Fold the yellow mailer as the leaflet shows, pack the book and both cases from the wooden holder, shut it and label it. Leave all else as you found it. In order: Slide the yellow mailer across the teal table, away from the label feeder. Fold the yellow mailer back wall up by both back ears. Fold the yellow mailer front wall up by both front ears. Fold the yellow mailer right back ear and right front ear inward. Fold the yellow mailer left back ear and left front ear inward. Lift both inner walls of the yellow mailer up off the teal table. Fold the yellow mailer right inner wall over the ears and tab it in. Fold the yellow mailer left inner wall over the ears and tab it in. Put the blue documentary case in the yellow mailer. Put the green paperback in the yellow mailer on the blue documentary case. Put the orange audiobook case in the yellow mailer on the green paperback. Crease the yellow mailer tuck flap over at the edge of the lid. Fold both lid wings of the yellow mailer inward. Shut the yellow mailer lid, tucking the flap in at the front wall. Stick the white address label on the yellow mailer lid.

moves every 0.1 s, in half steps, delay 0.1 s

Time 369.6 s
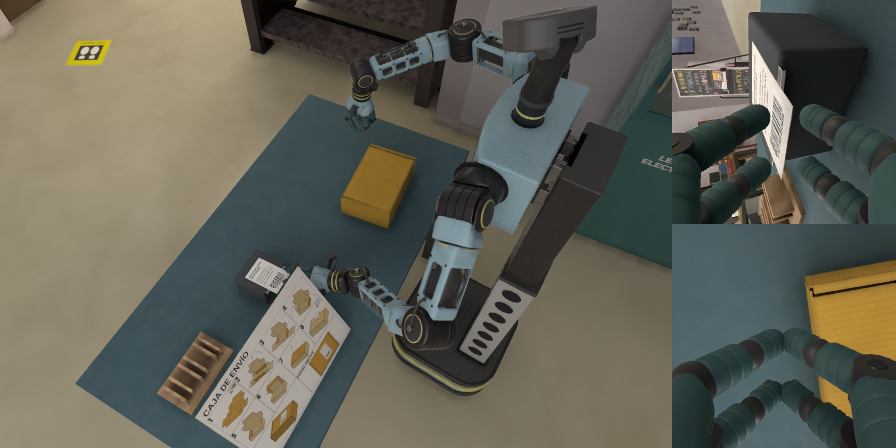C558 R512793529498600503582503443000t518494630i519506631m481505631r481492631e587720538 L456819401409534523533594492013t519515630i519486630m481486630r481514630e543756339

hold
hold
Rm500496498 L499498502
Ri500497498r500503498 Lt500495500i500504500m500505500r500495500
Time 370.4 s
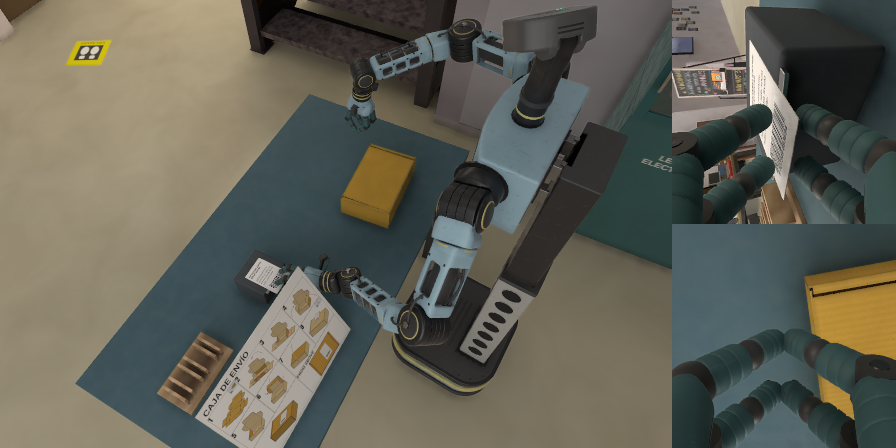C558 R512793529498600503582503443000t518494630i519507630m481505630r481492630e587720538 L451821402409534523533594492011t519513631i519486631m481488631r481513631e541758341

Lt500495500i500504500m500506500r500495500
Lt500495500i500504500m500506500r500495500
Rm500497498 Lt500495500i500504500r500495500
Li500504500m500500499r500495500
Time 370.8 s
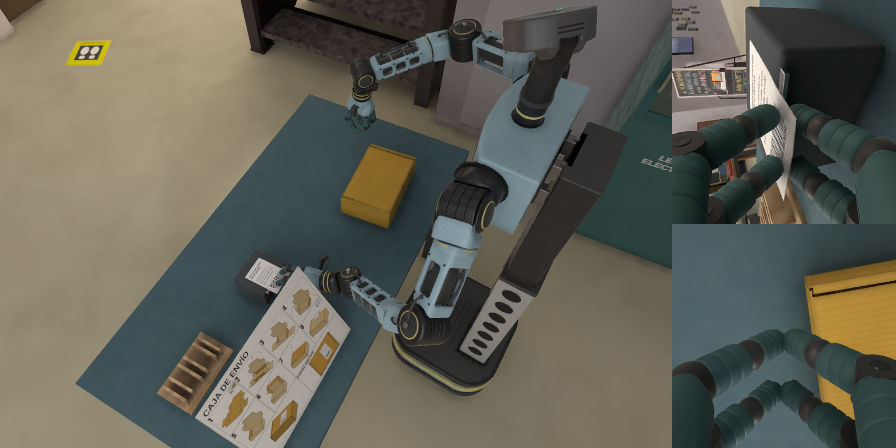C558 R512793529498600503582503443000t518494630i519507630m481504630r481491630e587720538 L451821402409534523533594492000t519507631i519491631m481493632r481508631e541758341

Lt500498499i500503499m500505498r500497499
Lt500495497i500509496m500512494r500491495
Lt500491495i500514493m500518491r500486492
Lt500490495i500515492m500519491r500485492
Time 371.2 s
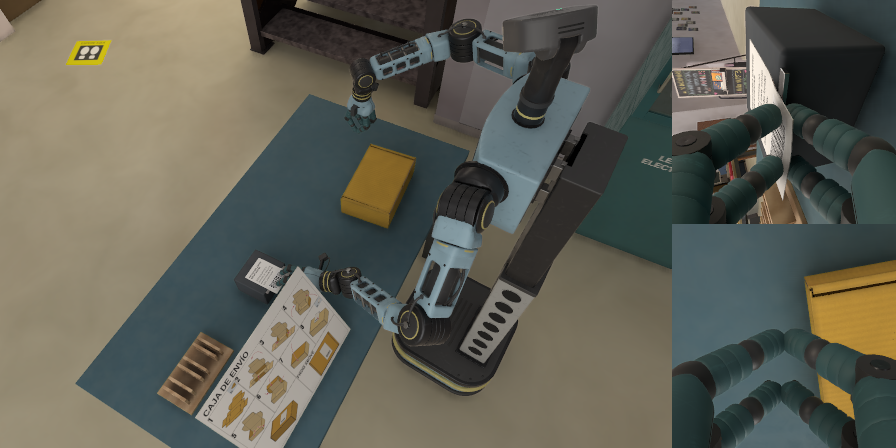C558 R512793529498600503582503443000t518494630i519507630m481505630r481492630e587720538 L451821402409534523533594492000t519505631i519492631m481494631r481507631e541758341

Lm500518491r500485492
L504500500m500517491
hold
hold
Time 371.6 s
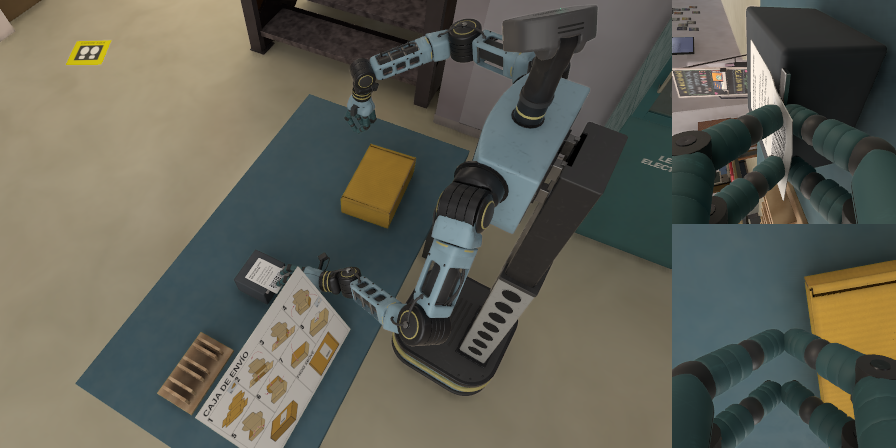C558 R512793529498600503582503443000t518494630i519507630m481505630r481492630e587720538 L451821402409534523533594492000t519505630i519493630m481494631r481506631e541758341

hold
hold
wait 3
Rt500502500 L504494500497500497500
L504486500496500494500
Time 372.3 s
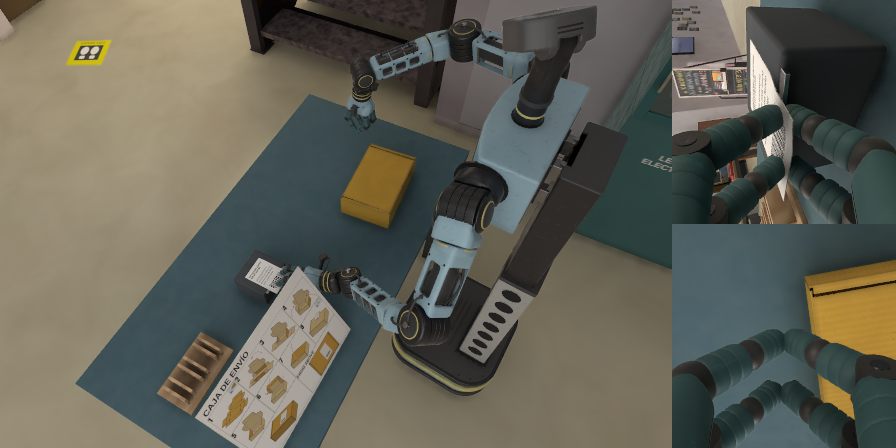C558 R512793529498600503582503443000t518494630i519507630m481505630r481492630e587720538 L451820402409534523533594492000t519505631i519493630m481494631r481506631e541757341

Rt500502499 L504476500491500490500
L504468500488500487500
L503458503485502483500
L501454509482502480500
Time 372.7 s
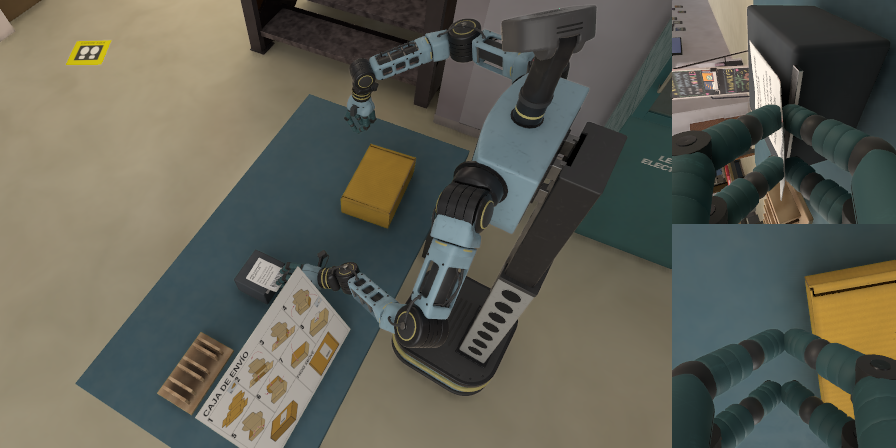C558 R512793529498600503582503443000t518494630i519507630m481505630r481492630e587720538 L451816402411541520539591486000t519504630i519493630m481494631r481506630e539753338

L496450516481502477500
L494446521479504478500
L496436526481506484500e447450494
Ri500497499 L501430530484506491500
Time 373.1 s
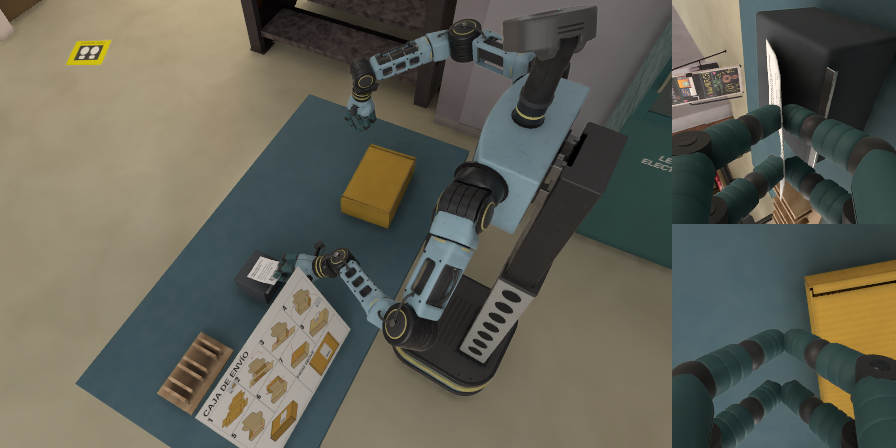C558 R512793529498600503582503443000t518494630i519507630m481505630r481492630e587720538 L450808404417553517549584476000t519504630i519493630m481494631r481506630e530745336

L503432529488506497500
L505442526491506501500
L504462517
hold
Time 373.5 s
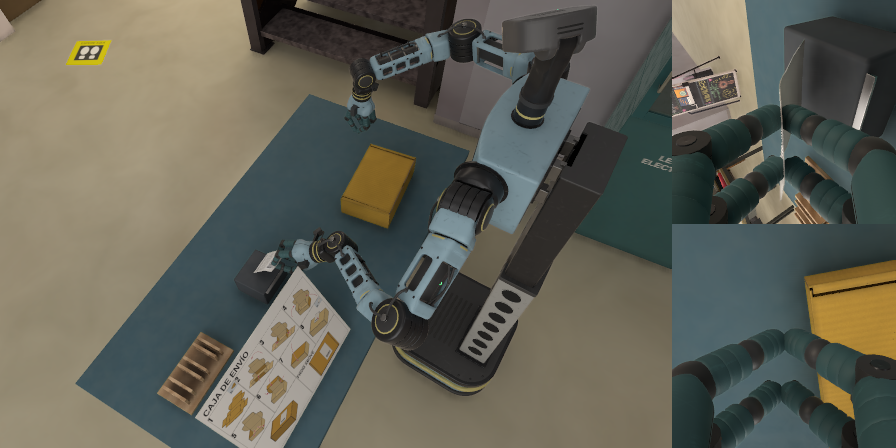C558 R512793529498600503582503443000t518494630i519507630m481505630r481492630e587721538 L450799409418555516549582469000t519504630i519493630m481494631r481506630e526741335

L503492503
hold
hold
hold
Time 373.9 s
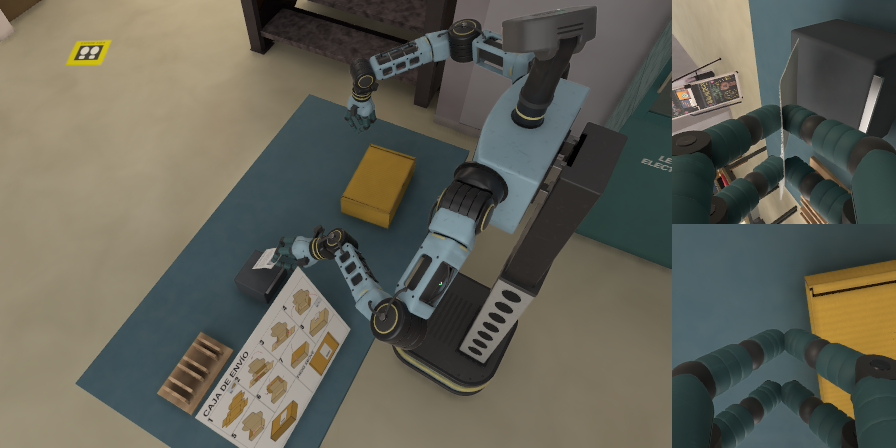C558 R512793529498600503582503443000t518494630i519507630m481505630r481492630e587721538 L450798409418555516549582469000t519504630i519493630m481494631r481506630e526740335

hold
R503500493 L518496520
R502500486498500499500 L535496542
R500500478 L556492570500502500500
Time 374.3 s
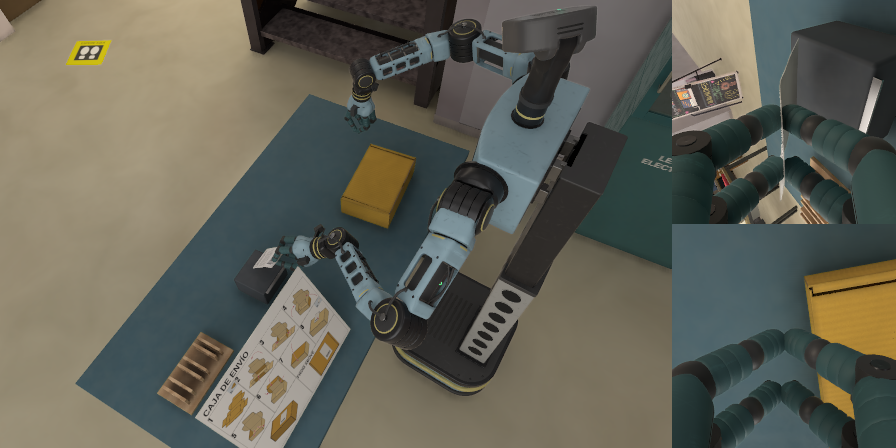C558 R512793528498600502582503443000t518494630i519507630m481505630r481492630e587721538 L452798412418555516549582469000t519504630i519493630m481494631r481506630e526742336

R500500478 L570492589
R502500484 L580490601500504500500e512570555
L585490605500504500500
R503500497 L584490607
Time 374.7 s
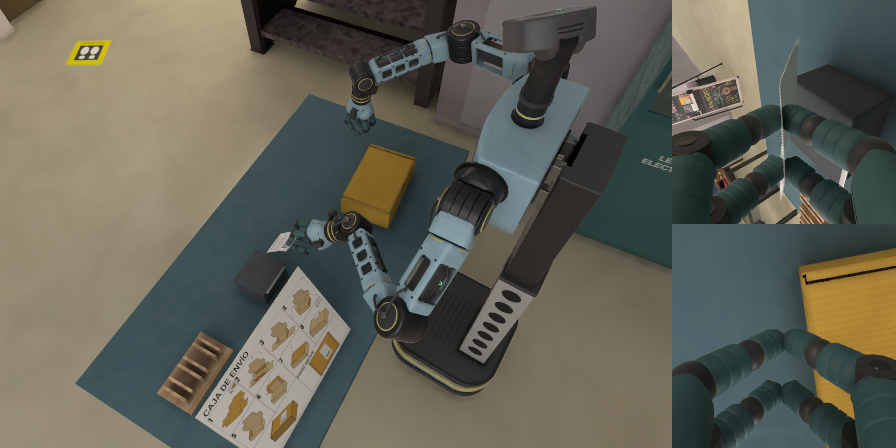C558 R512793525498600502582502443000t518494630i519507630m481505630r481492630e586721537 L464797426418555517548581468000t519504630i519493630m481494631r481506630e529753344

L584490607502504501500
L584490607502504501500
L586490608502506501500e520558590
L585490605e520552594
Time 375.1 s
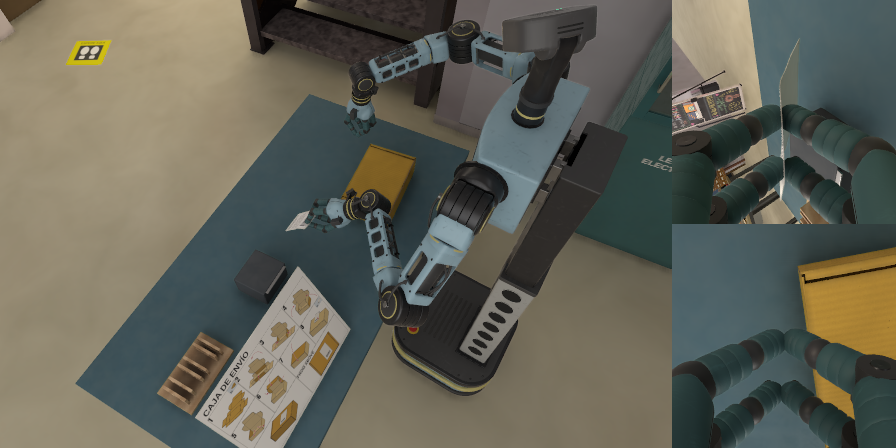C558 R512793525498600502582502443000t518494630i519507630m481505630r481492630e586721537 L477796444419555519548582467000t519504630i519493630m481494631r481506630e533764357

L585490605500504500500e521546599
L585490605500504500500
L584490607500506500500
L584490607
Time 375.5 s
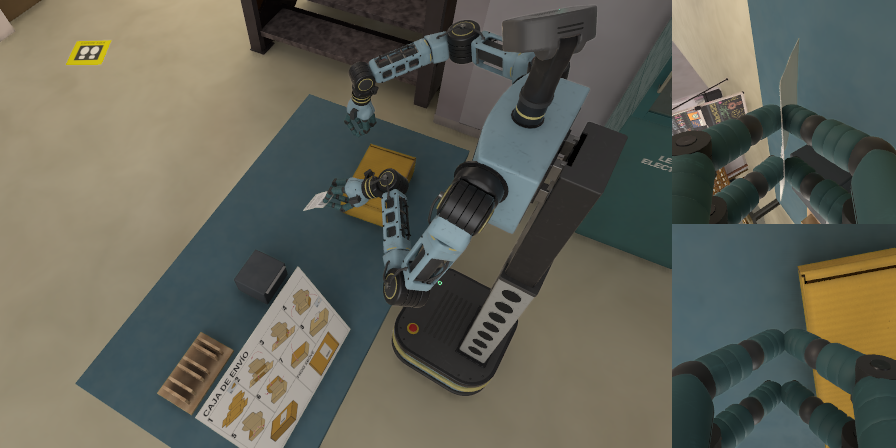C558 R512793525498600502582502443000t518494630i519507630m481505630r481492630e586721537 L490794461419555521547582466000t519504630i519493630m481494631r481506630e537772374

L585490605
L585490605501504498500e531510605
L582490602501506498500
L573490592
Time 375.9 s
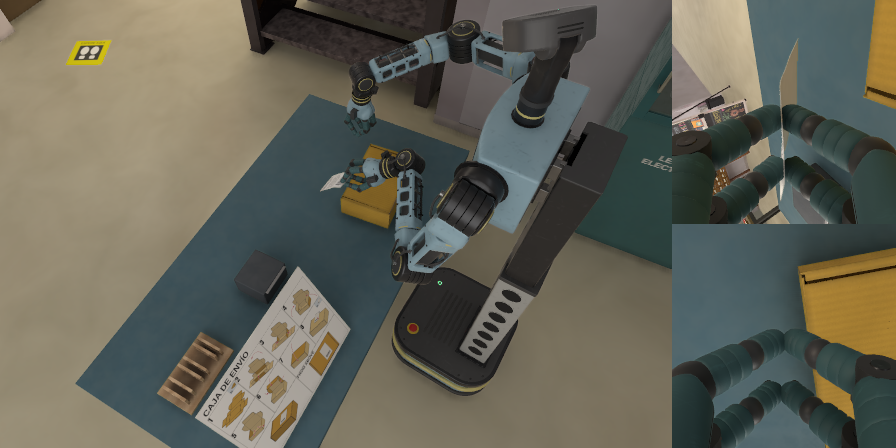C558 R512793525498600502582502443000t518494630i519507630m481505630r481492630e586721537 L503793479420555522546581465000t519504630i519493630m481494631r481506630e542774391

L561492574
L540494546
L521496523
L508498507502502501500
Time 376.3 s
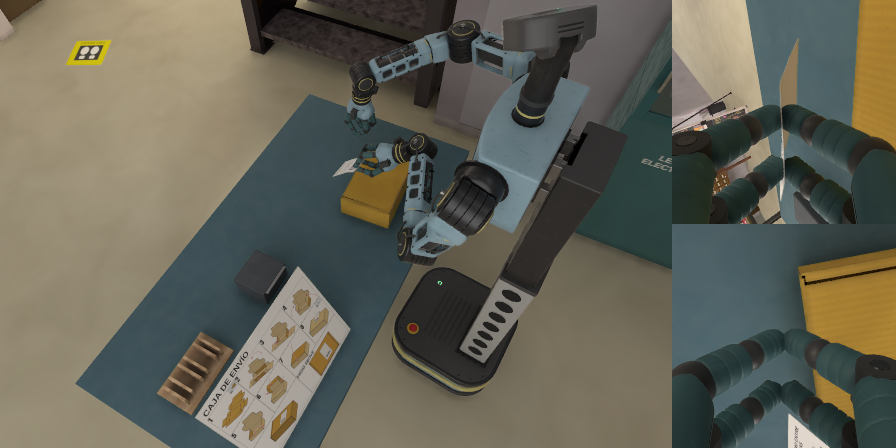C558 R512793525498600502582502443000t518494630i519507630m481505630r481492630e586721537 L511792489420555523546581465000t519504630i519493630m481494631r481506630e546774401

hold
hold
hold
hold
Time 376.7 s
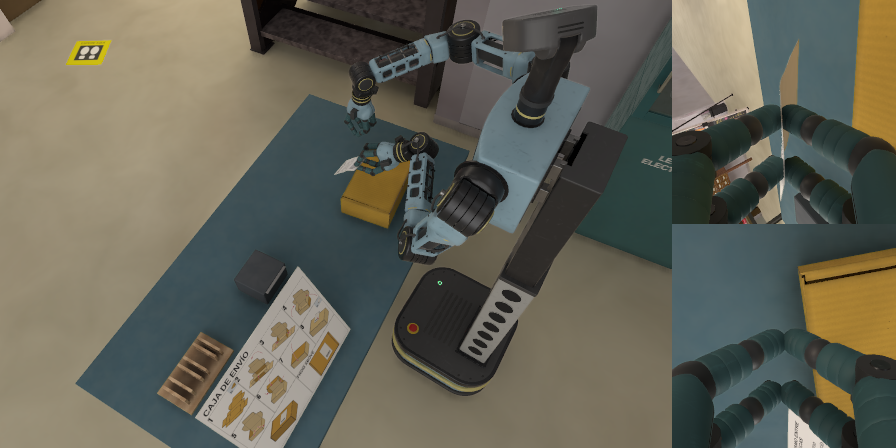C558 R512793525498600502582502443000t518494630i519507630m481505630r481492630e586721537 L511792489420555524546582465000t519504630i519493630m481494631r481506630e546774401

hold
R501498496 L500500496
R500498496
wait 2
Lt500492496i500515492
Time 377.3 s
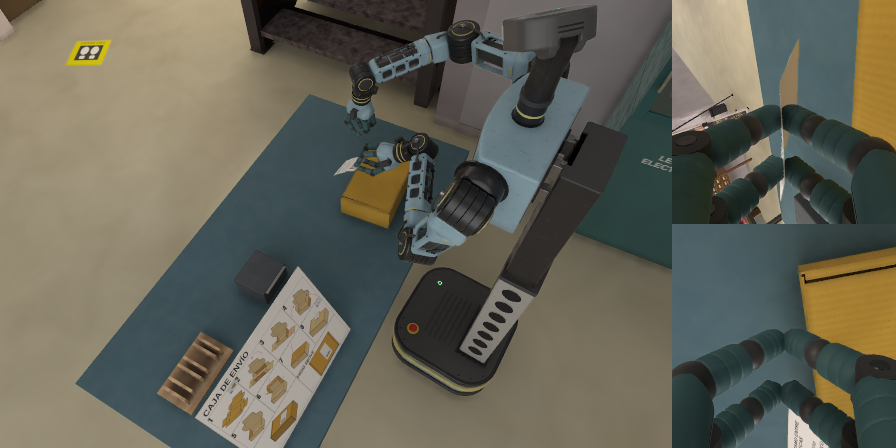C558 R512793525498600502582502443000t518494630i519507630m481505630r481492630e586721537 L511792489420555524546582465000t519504630i519493630m481494631r481506630e546774400

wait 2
B499497502
B495487508
B490473516
B486460523
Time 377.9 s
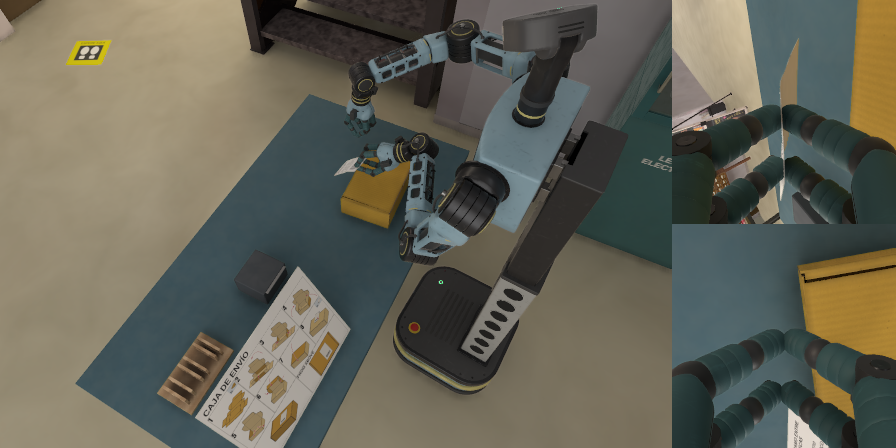C558 R513793525499600502583502445000t518494630i519507630m481505630r481492630e588721539 L513793489420555523547582466000t519504630i519493630m481494631r481506630e551774402

B483450528
B481445531
B480445532
B482449529
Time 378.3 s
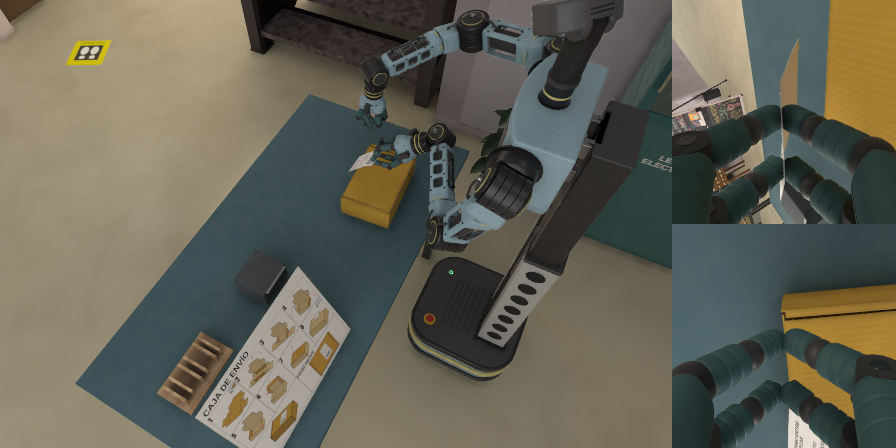C558 R524793532498600501588503452000t518494630i519507630m481505630r481492630e596721551 L528792496418555515549582470000t519504630i519493630m481494631r481506630e571774411

R498500495500500500500 B485457524
B489469518
B494484510
hold
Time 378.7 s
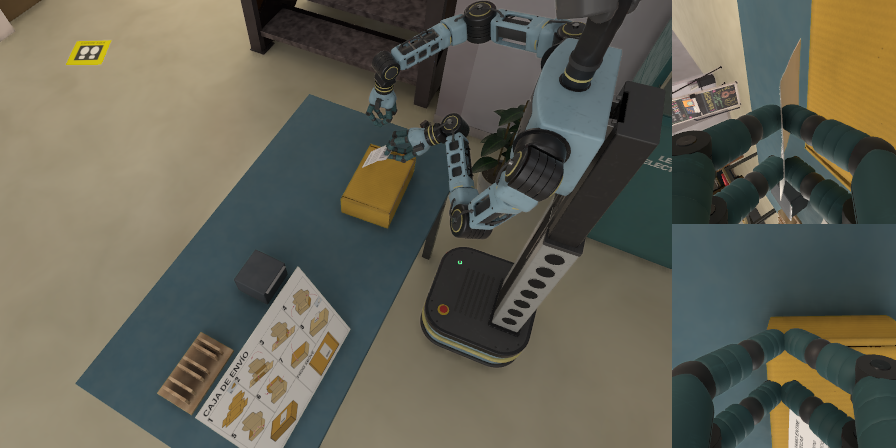C558 R530793536498600501590503457000t518494630i519507630m481505630r481492630e601721559 L536792501417555511550582472000t519504630i519493630m481494631r481506630e583774418

Ri500496499
hold
hold
Ri500496498r500503499
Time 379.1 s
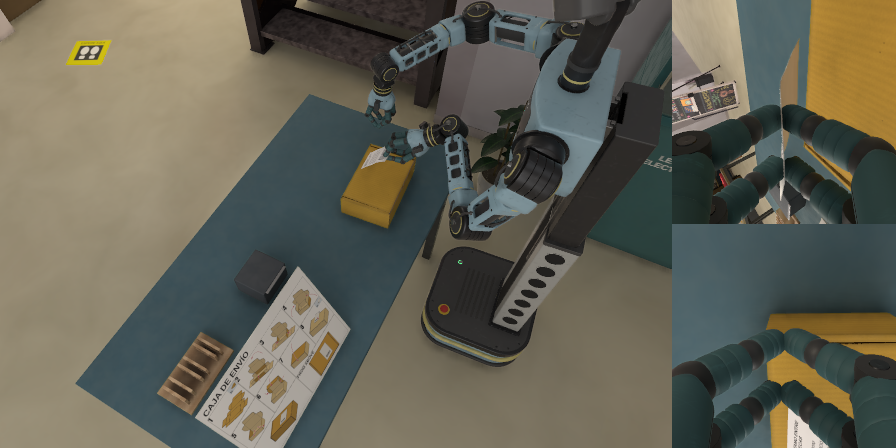C558 R529793535498600501590502457000t518494630i519507631m481505630r481492630e601721559 L534793499417555511551582473000t519504630i519493630m481494631r481506630e583774418

hold
hold
hold
R499500493 L500502496
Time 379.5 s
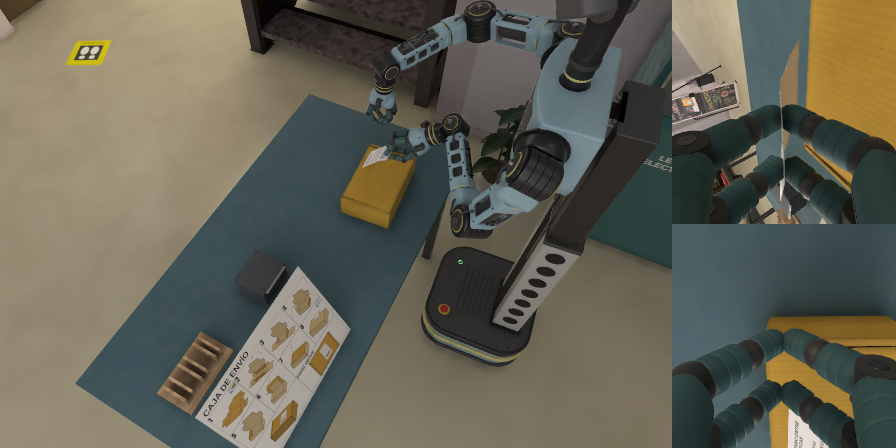C558 R530793536498600501590502457000t518494630i519507630m481505630r481492630e601721559 L535792500417555511551582473000t519504630i519493630m481494631r481506630e583774418

R495502485 L500514496
R490506472 L498528495500498500500
R480512458 L498536495
R474518442i500497499 L498538495
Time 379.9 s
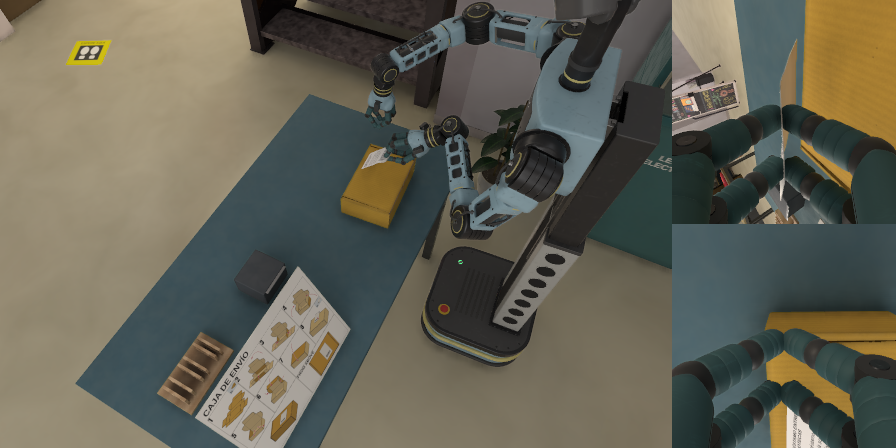C558 R528794532498600501590502457000t518494630i519507630m481505630r481492630e599722557 L534796499417555510551582473000t519504630i519493630m481494631r481506630e584774418

R468520435 L500532496
R467520431 L502526494
R467520431 L509522495503498499500
R467520431 L514522493505496498500
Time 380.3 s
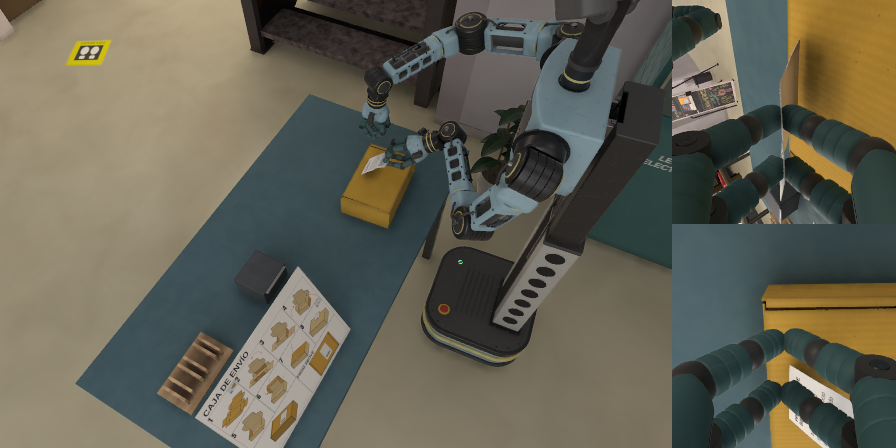C558 R522798522498600501590502457000t518494630i519507631m481505630r481492630e593724548 L534801499417555510551582473000t519504630i519493630m481494631r481506630e585774417

R469520432501498503500 L519526490507494499500
R469520432 L519528490507494499500
R474524436 L519532490508494497500
R481528441 L519532490510496497500
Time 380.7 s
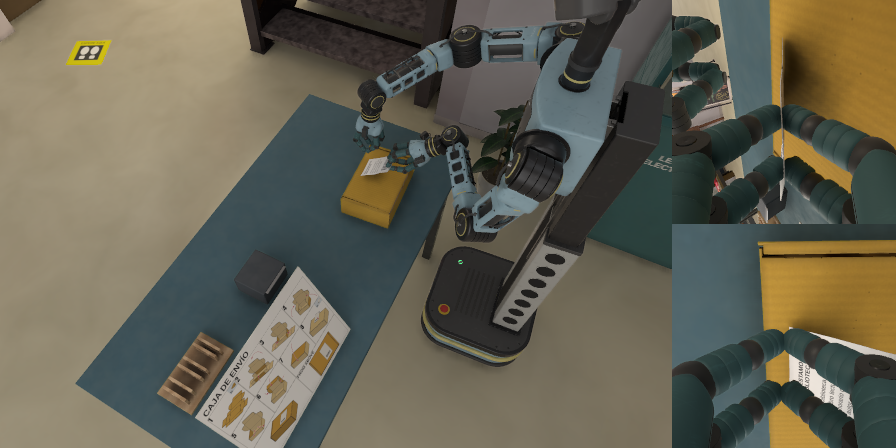C558 R517802511498600501591503458000t518494630i519507631m481505630r481492630e588727536 L537805497417556509553582478000t519504630i519493630m481494631r481506630e587775416

R496536451 L516530492510496497500
R512542460 L516530493510496497500
R523544470 L510524496
R527542481e504514500 L508518497505498498500
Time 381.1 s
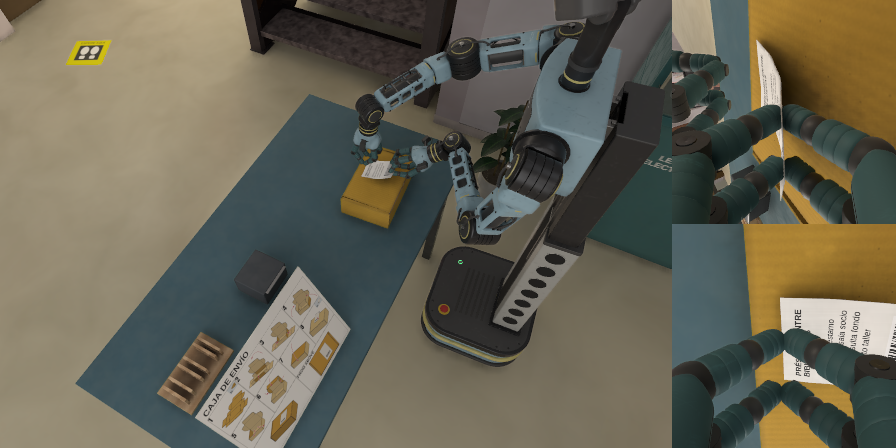C558 R517808504497600502591503458000t518494630i519507631m481505630r481492630e587731529 L539810496418556510554582484000t519504630i519493630m481494631r481506630e589775415

R522540489e503514497
R512536496
R507532499
R503526499
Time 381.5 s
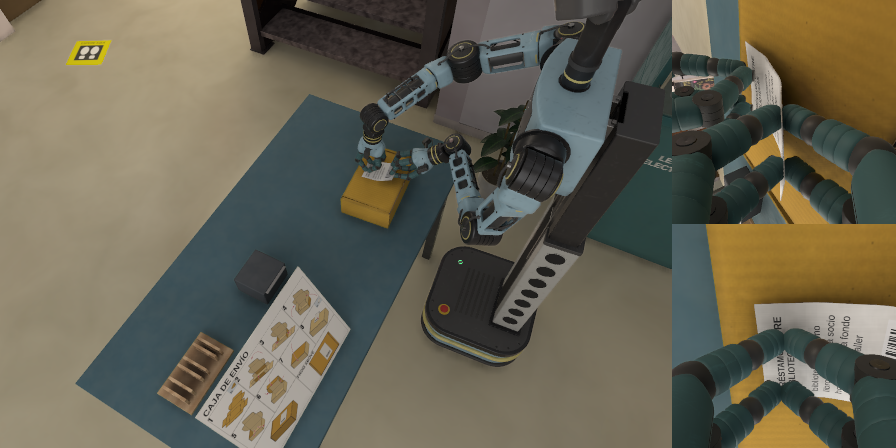C558 R520814503497600502591503458000t518494630i519507631m481505630r481492630e588733529 L540812496418557511555582485000t519504630i519493630m481494631r481506630e589776414

R503522499
R503518499
R502518501t500512494i500482490m500482490r500518491
Rt500522486i500468477m500468477r500532478 L502500501
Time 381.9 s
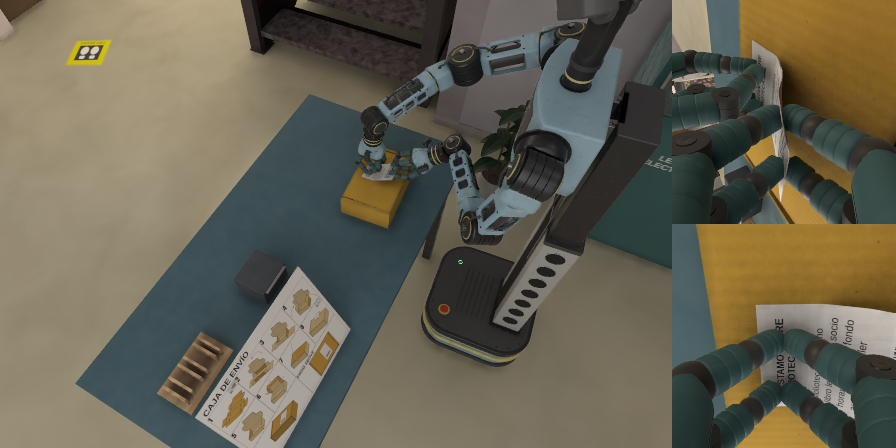C558 R520816503497600502591503458000t518495630i519506630m481504630r481492630e588734527 L540812496418556510555582485000t519505630i519493630m481494631r481506630e589776414

Rt500527482i500462469m500463469r500538470
hold
hold
Rt500526483i500462470m500464470 Lt500496498i500508496m500508496r500493497
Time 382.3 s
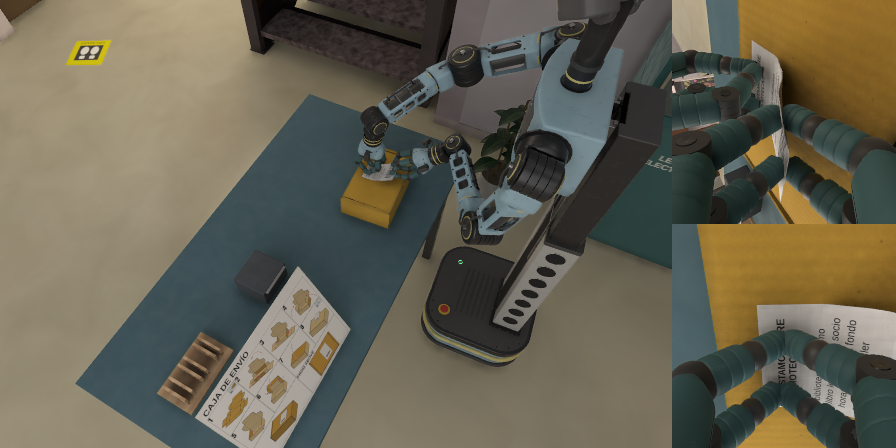C558 R520816503497600501591503458000t518496629i519505629m481502629r481493629e588734527 L540812496418556510555582485000t519505630i519493630m481494631r481506630e589776415

Rr500538471 Lt501500500i500500501m500499500r500501500
Lt500502500i500498500m500498500r500502500
Rt500527483i500461470m500463470 Lt500504500i500496500m500496500r500504500
R500500500 Lt500511500i500489500m500488500r500511500
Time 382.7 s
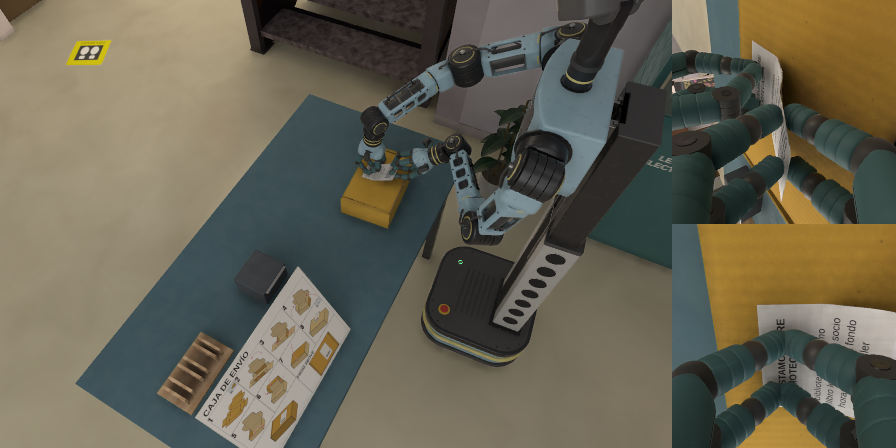C558 R520816503497600502591503458000t518496629i519505629m481502629r481493629e588734527 L540812496418557510555582485000t519507631i519491631m481492631r481508631e589776414

Rm500463469 L500500500t500525500i500479501m500478500r500525500
Ri500461469r500538470 Lt499526499i500483500m500481500r500527499
R500502500i500461468 Lt499522498r500523498
L505500498t499515498r500516498
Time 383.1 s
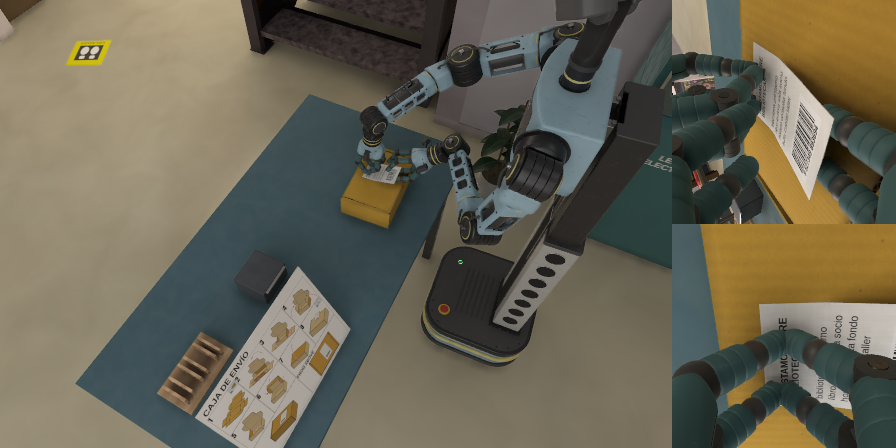C558 R519816503498600502591503458000t518497630i519506630m481503630r481493630e588734527 L539811497418556511555582485039t518528629i519473631m481473631r481531630e589776414

Lt500513500i500498500
R502504501t501524484i500464472m500466472r500535473 Lt500504501i500504500m500505499r500501501
R503512503t501518488i500471480m500473480r500528481 L505508498t500495501i500511498m500512497r500490500
R505520504499500502500t500512493i500479488m500481488r500520489 L507508499t500490500i500517496m500518495r500483499
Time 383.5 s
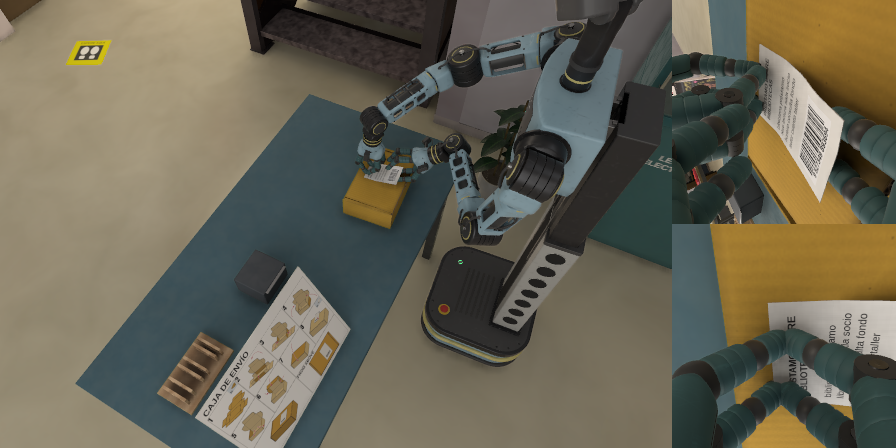C558 R519816503497600502591503458000t519496630i519506630m481503630r481493630e588734527 L540811496418557511555582485038t518529629i519475631m481475631r481532629e589776414

R507520505t500506497i500488494m500490494r500510495 L504504500497500501500t500491500i500515496m500515496r500484498
Rt500515491i500476484m500477484r500523485 L501500503t500493500i500509498m500509498r500490499
Rt500525482i500464470m500465470r500536471 Li500502501m500503501r500498501
R504520506t500527482i500463469m500464469r500537470 L497498503i500499502m500499502r500502502
